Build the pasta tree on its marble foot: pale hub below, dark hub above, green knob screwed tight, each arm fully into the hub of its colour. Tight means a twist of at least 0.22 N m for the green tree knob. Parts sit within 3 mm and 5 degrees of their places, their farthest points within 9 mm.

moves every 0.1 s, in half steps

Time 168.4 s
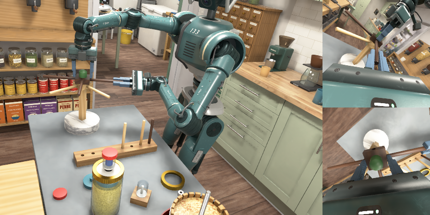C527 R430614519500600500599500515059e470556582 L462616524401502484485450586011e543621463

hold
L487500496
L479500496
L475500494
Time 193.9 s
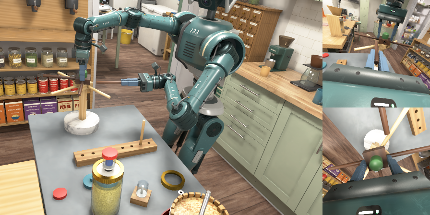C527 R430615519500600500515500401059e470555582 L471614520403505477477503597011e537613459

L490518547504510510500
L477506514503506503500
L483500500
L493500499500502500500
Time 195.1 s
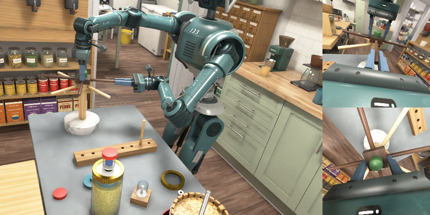C527 R430615519500600500515500401059e470555582 L463617526402501481481500598011e532613463

L489500497
L487500499
L490500499
hold
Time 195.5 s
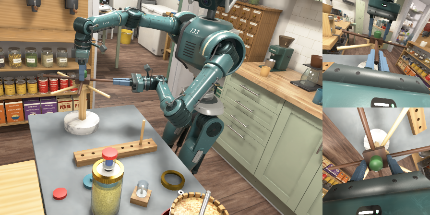C527 R430615519499600500515500401059e470555582 L461616525402501480480500598011e532613463

hold
L487500496
L477500494
L475500494500500497500
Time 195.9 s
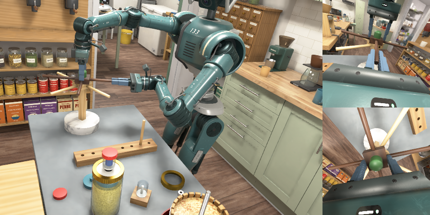C527 R429614519499600500515500401059e470555582 L460616525402501481481500598011e532613463

L476500493
L480500494
hold
R510498499500500497500
hold
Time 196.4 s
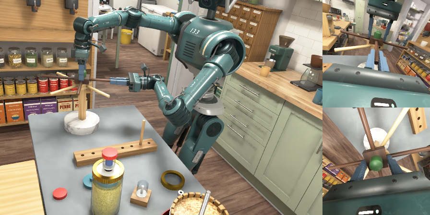C527 R429614519498600500515500401059e470555582 L458616525402502481481500598011e531612463

hold
L496502496
L503502497
L508502500
L510500501
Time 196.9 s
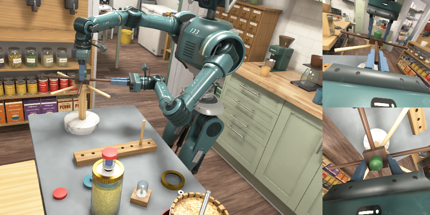C527 R430614519499600500515500401059e470555583 L459616525402501481481500598011e531612463

L508500503
L507500501500500500500
hold
L504500501
L500500500
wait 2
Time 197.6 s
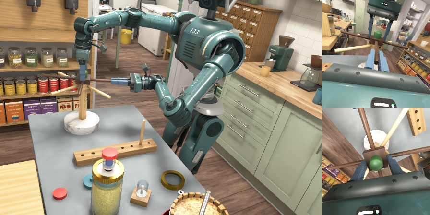C527 R430614519500600500515500401059e470555582 L459616525402501481481500598011e532612463

hold
L503500500500500500516
hold
hold
hold
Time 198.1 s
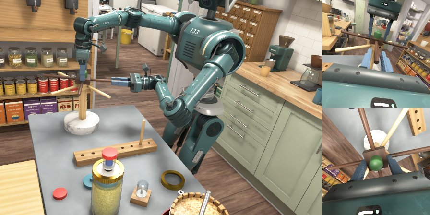C527 R430614519500600500515500401059e470555582 L460616525402502481481500598027e532612462

hold
hold
L523500506
L545500511
L557498511
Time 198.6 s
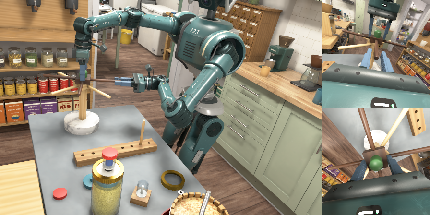C527 R430614519500600500515500401059e470555582 L463616526402502481481500598027e533614463

L559500511501500499500
R500498500500508500500 L541516507504504487500
R500498500500516500500 L517536503507508476500
R500498500500524500500 L493554493511508472500
